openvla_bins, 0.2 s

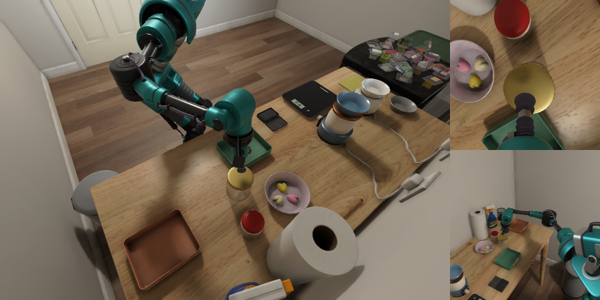R 45 54 557, 11 79 60, -98 20 -8, 40. Camera 1357, 3 -60 -80

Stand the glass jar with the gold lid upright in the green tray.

128 131 130 135 125 131 0
